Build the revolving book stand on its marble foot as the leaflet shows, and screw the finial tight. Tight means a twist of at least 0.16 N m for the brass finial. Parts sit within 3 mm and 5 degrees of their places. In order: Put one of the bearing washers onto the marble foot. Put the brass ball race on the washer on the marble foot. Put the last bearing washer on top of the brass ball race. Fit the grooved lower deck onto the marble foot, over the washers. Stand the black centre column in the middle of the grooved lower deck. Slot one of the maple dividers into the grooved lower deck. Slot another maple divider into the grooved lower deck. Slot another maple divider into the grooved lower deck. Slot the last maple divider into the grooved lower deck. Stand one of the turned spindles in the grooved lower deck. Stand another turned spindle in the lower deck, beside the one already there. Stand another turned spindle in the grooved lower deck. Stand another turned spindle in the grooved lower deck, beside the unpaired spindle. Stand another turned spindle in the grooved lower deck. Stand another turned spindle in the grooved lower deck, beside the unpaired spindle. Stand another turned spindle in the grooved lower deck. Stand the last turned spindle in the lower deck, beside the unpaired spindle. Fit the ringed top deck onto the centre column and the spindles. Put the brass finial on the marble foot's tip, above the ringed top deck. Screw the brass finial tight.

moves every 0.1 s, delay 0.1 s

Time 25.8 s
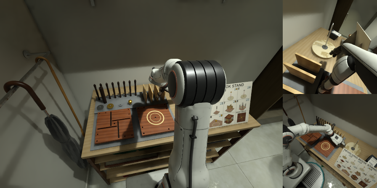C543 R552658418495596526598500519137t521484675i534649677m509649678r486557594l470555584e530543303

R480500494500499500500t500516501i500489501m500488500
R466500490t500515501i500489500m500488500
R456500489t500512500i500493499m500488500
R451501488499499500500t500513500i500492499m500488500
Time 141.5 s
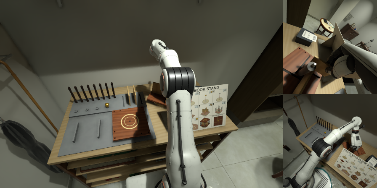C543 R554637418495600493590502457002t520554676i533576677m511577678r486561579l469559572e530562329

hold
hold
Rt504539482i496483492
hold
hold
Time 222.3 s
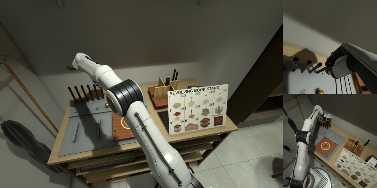C543 R421642432501600500515500599004t522553676i534576678m509580678r486557585l470558577e488570319

R527478496r500501496l500501497
R540478495
R548479494r499501497l500501497
R551481493
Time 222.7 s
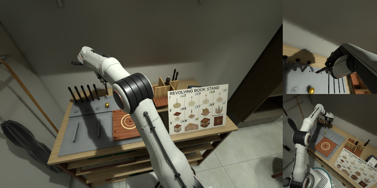C543 R434633430500600501515499599004t522553676i534576678m509579678r486558581l469559574e495561315

R553482492r499502499
R554483492
R553483493
R553484493
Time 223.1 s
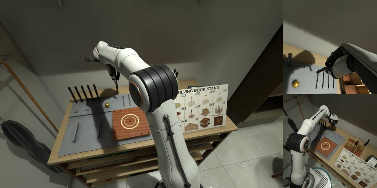C543 R457626427500600501515499599004t522553676i534576678m509579678r485560580l469559572e508549307

R553484493
R554485493
R554485493
R554485493
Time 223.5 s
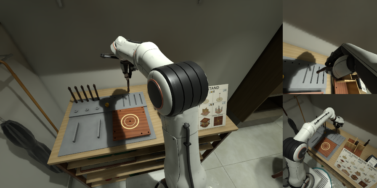C543 R480620425500600501515499599004t522553676i534576678m509579678r485560580l469559572e519541298

R553484493
R554484493
R553485494
R554486494
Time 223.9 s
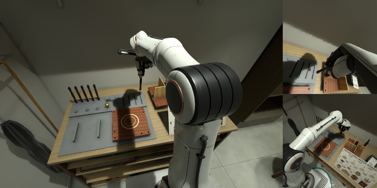C543 R503613422500600501515499599004t522553676i534576678m509579678r485560580l469559572e527538290

R553486495
R554486495
R554487496
R555488497
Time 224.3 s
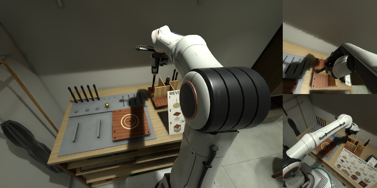C543 R526608421500600500515500599004t522553676i534576678m509579678r485560580l469559572e532536285

R554490497
R555492498
R555495499
R554502500
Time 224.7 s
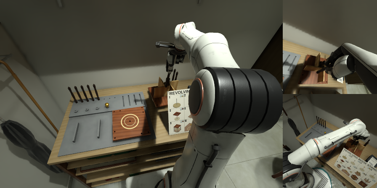C543 R549604420500600500514500599004t522553676i534576678m509579678r485560580l469559572e536536284

R553509500
R550519499
R545527498t502510497i499497499m499494497r500501499
R536533496
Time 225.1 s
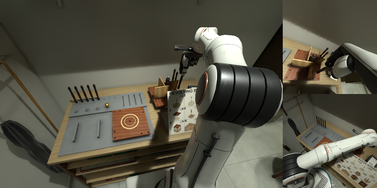C543 R572610420500600500514500599004t522553676i534576678m509579678r485560580l469559572e540537289

R528535494
R519530494
R511521495
R505510497
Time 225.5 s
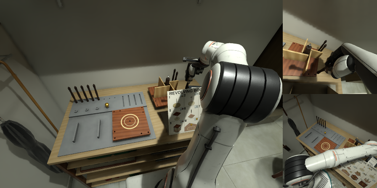C543 R583624419500600500515500599003t523554676i534577678m509579678r486561579l469559572e544539292

hold
hold
hold
Rt500509497i499495498
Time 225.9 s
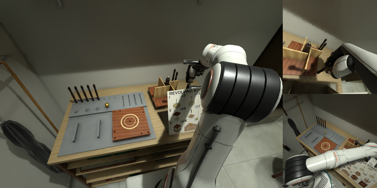C543 R584625419500600500515500599003t523554676i534577678m509579678r486561579l469559572e545539292

R499499499
R498499499
R498499499
hold
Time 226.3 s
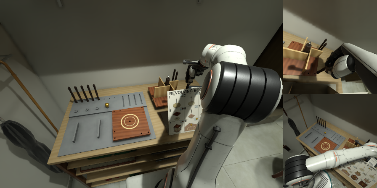C543 R583625419500600500515500599003t523554676i534577678m509578678r486561579l469559572e545539292

hold
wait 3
R500506500
R501513502
R500515501
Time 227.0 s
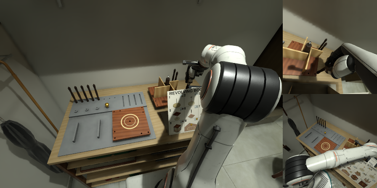C543 R584627419500600500515500599003t523554676i534577678m509578678r486561579l469559572e545539293

R500511500
R500505499
hold
hold
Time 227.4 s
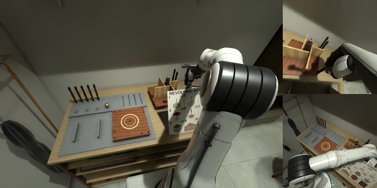C543 R584632419500600500515500599003t523554676i534577678m509578678r486561579l469559572e545540294

hold
hold
hold
Rt499509498
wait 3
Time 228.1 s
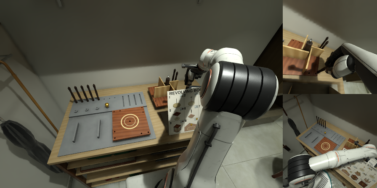C543 R584631419500600500515500599003t522554677i534577678m509579678r486561579l469559572e545540294

R499505498
R498511498
R498512498
R499508498
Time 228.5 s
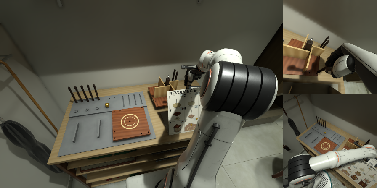C543 R583634419500600500515500599003t522554677i534577678m508579678r486561579l469559572e546540295

R500506498
R499506498
R499506498
R498505497
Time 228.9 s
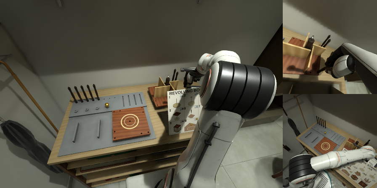C543 R583637419500600500515499599003t522554677i534577678m508579678r486561579l469559572e546540295

R499503497
hold
hold
hold
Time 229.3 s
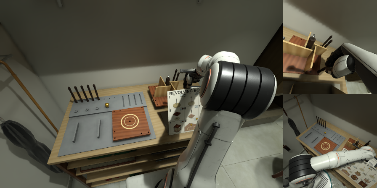C543 R583639418500600500515500599003t522554677i534577678m508579678r486561579l469559572e546540295

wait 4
R499499499
R499497499
R500496499
R500496500
R500497499
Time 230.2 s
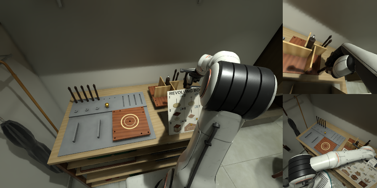C543 R583638418500600500515500599003t522554677i534577678m508579678r486561579l469559572e546540295

R500496499
R501493500
R501490502
R501488502
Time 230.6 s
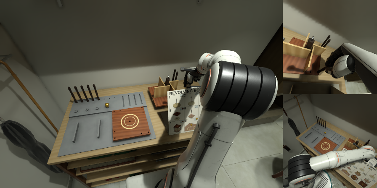C543 R583636419500600500515500599003t522554677i534577678m508579678r486561579l469559572e545540294

R501487502
R502490501
hold
hold
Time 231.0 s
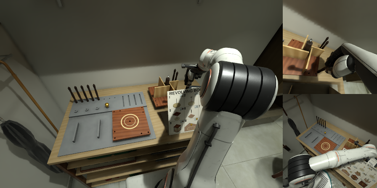C543 R584632420500600500515500599003t522554677i534577678m508579678r486561579l469559572e545540294

R499499499
hold
hold
hold
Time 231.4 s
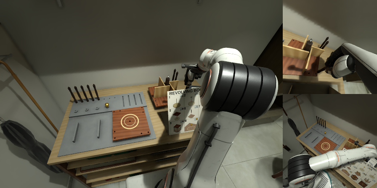C543 R584632420500600500515500599003t522554677i534577678m508579678r486561579l469559572e545540294

hold
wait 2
R499498496
R498498493t499510496m500496498
hold
